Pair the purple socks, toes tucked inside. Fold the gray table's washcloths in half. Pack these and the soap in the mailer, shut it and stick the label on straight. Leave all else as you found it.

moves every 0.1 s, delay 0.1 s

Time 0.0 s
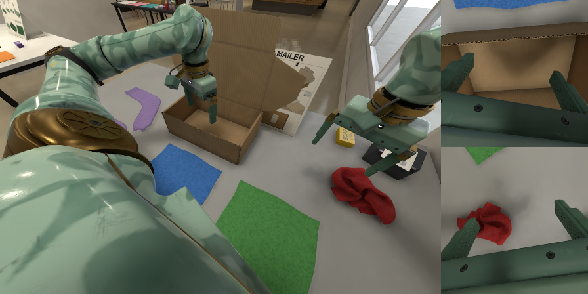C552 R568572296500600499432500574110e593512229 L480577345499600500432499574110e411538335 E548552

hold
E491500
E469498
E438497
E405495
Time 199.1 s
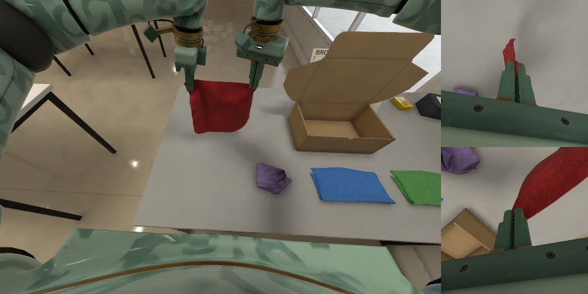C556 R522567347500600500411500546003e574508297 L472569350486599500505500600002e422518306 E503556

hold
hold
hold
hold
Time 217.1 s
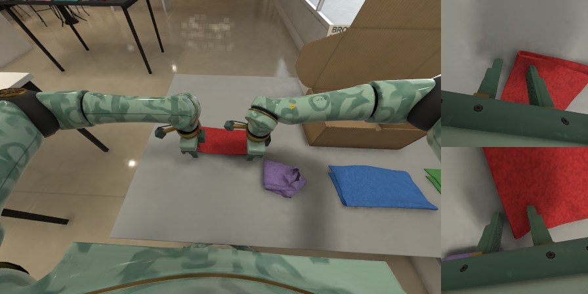C556 R524617317501600508505492600036e589537295 L473616321501600508505492600035e404548299 E503556

R501502501499500500496 L500503500499500500496
R501503502 L500503501
R501503502499500500496 L500504501499500500497
R501503502 L500503502
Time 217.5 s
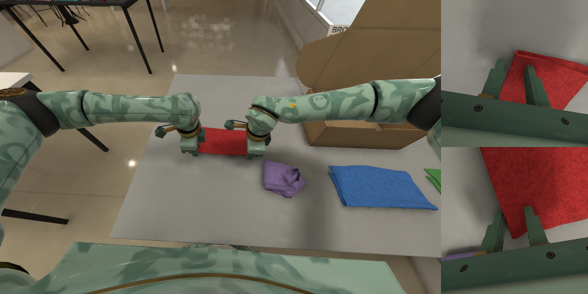C556 R524617318501600507505493600029e589537295 L473616322501600508504492600029e404548299 E503556

R501503502500500500495 L500503501499501500496
L500503502
R501503501499500500497 L500503501499500500495
R501503502 L500504502
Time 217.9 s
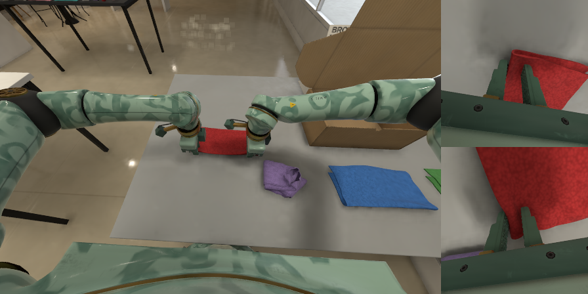C556 R524616318500600508505492600020e589537295 L473616322501600508505492600022e405548299 E503556

R500503502499500500495 L500503502500500500497
R500503503
R501503502500500500496 L499503501499500501495
R501503502 L499503502
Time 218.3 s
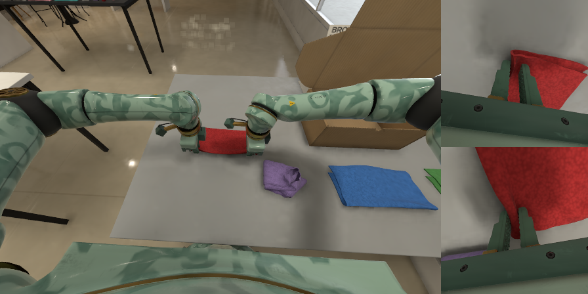C556 R524616319500600507504493600014e589537295 L473616323501600508505492600014e405548299 E503556

R501503502500500500496 L500504503500500500497
R501503503
R501503503499500500497 L499503502500500500497
R501503503
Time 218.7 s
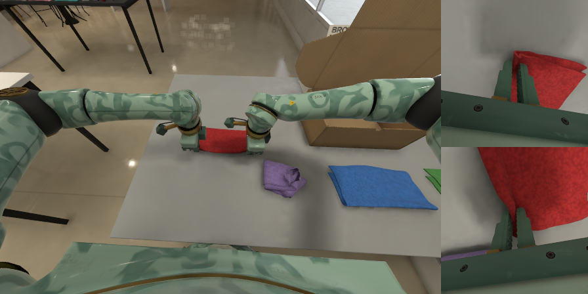C556 R524616320500600507504493600008e589537295 L473616324501600508505492600009e405548299 E503556

L499504502
R501503502 L499504503
R501503503
R501503503500501500490 L500503502
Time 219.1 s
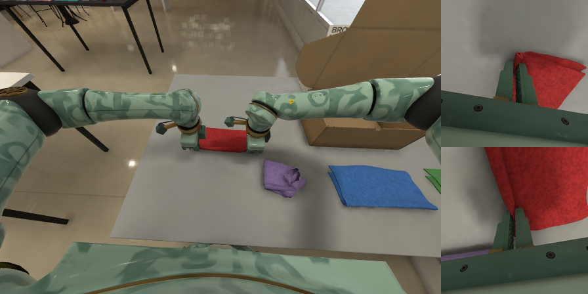C556 R524616320500600507504493600005e589537295 L473615325501600508505492600006e405547299 E503556

L500503501499500500490
R501503501500500499500
hold
hold
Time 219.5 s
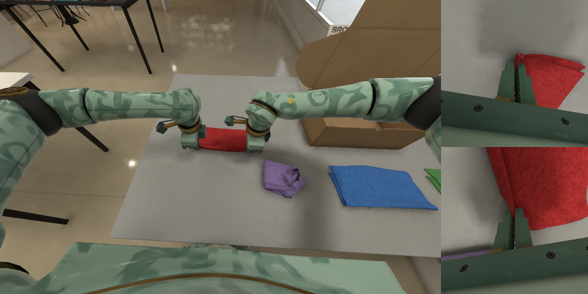C556 R524616321500600507505493600004e588537295 L473615325501600508505492600004e405547299 E503556

R502493504 L500494502499499501500
R502483508 L500484504
R502474510499500500500 L500475507499500501500
R501468511499500500500 L500470508498500501500
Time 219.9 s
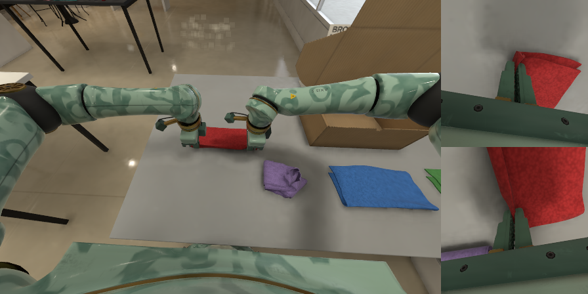C556 R524613322500600507505493600004e588534294 L473612325501600507505493600004e406545299 E503556

R501464513498500500500 L500466511
R501462515498500500500 L500463514498500501500
R501461515498500500500 L500460516498500501500
R501459515498500500500 L501459516498499501500
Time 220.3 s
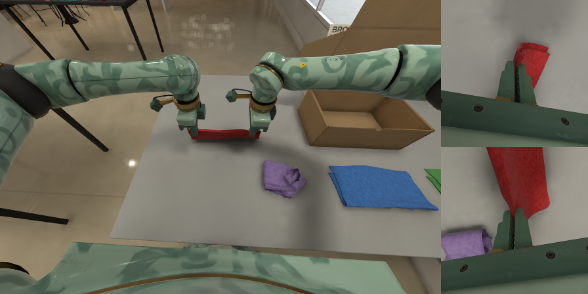C556 R525597328500600504505496600004e588526294 L474597331500600504505496600004e407536301 E503556

R501457512498500500500 L501458513
R501457509 L500457510499500500500
R501458507499500499500 L500458507499500500500
R501459505 L500459505
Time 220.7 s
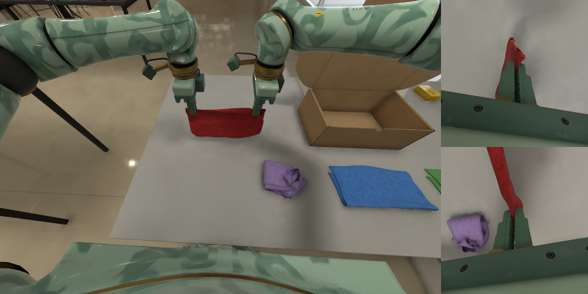C556 R525579334499600502505498600004e585515294 L474579337500600502505498600004e410525302 E503556

R500462504499500500500 L500462504499500501500
R500465503 L500465503
R501469501 L500470502
R500475500 L500475501499500500500
